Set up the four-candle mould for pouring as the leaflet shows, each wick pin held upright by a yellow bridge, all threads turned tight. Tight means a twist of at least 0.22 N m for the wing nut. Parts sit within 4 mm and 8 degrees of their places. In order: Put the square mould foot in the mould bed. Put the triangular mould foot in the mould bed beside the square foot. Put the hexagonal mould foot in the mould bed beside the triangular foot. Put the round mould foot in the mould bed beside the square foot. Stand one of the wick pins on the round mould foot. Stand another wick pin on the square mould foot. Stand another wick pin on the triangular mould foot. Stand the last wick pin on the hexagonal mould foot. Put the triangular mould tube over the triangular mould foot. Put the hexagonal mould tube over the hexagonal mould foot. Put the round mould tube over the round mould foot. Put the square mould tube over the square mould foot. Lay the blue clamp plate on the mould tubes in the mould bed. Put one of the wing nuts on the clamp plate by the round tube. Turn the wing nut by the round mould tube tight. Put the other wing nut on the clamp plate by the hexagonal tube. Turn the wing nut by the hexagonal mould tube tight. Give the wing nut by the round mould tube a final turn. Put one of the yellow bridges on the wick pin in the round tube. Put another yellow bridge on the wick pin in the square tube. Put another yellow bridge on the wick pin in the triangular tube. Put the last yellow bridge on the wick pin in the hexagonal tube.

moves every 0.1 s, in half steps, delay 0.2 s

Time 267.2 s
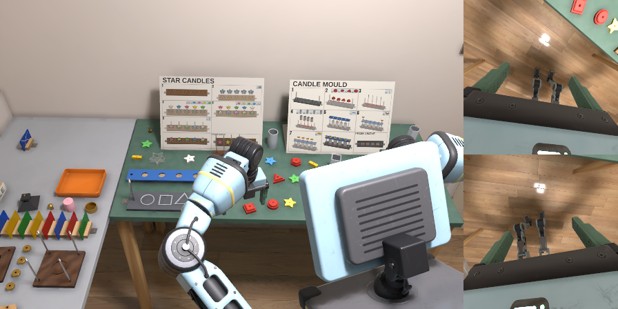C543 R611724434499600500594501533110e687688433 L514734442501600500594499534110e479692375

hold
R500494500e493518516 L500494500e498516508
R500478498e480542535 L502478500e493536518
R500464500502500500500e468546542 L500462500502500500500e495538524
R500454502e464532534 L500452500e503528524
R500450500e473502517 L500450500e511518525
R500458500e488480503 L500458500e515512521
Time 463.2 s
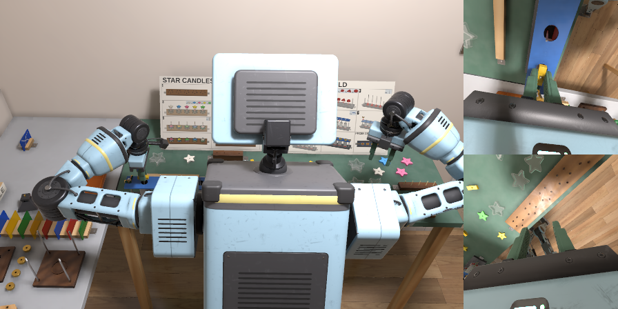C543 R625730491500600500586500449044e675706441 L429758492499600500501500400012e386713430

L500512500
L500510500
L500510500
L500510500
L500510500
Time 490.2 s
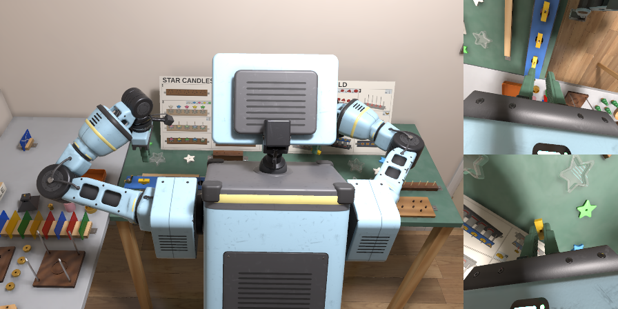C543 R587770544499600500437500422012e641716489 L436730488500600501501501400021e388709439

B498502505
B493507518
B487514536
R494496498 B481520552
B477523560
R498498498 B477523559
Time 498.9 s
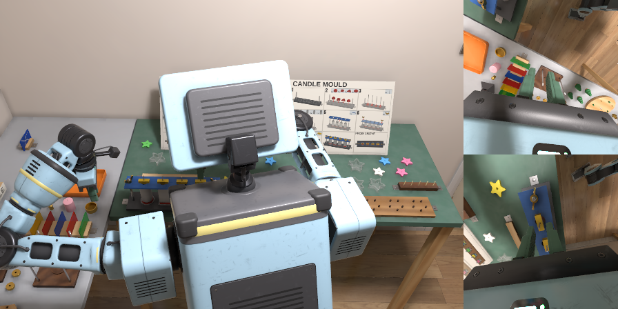C543 R479751492500600500499500400021e556706501 L405730447500600501526501403021e370708386

R567430442500500500540e554434497
R559438447498500500540e547430491
R544452460498500498532e533452492
R527470475e518476495
R511488489e510490499
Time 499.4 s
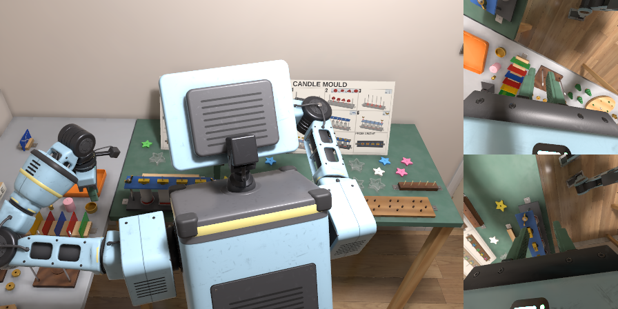C543 R495734478499600501499501400053e568692501 L405729446500600501526501403021e370708386

hold
R500500500
hold
hold
hold
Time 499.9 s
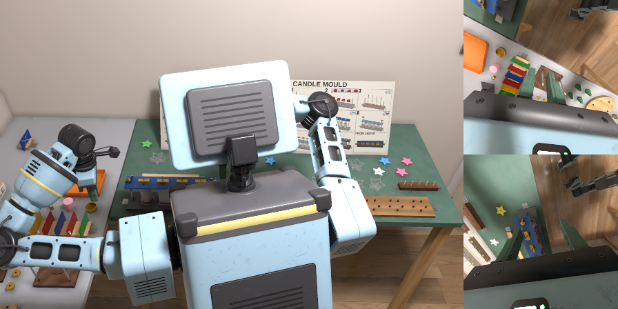C543 R498730475500600500499500400070e570688500 L405729447500600501526501403021e370708386

hold
hold
hold
hold
hold
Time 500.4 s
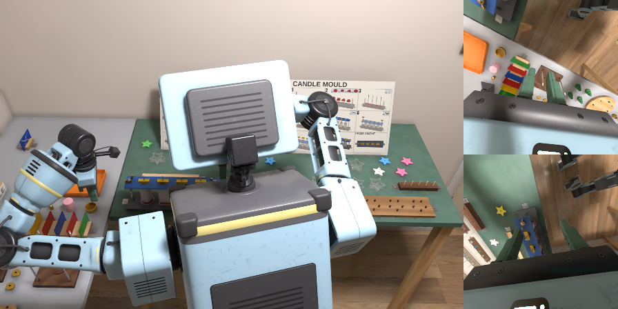C543 R498730475500600500499500400070e570688500 L405730447500600501526501403021e370708386

done
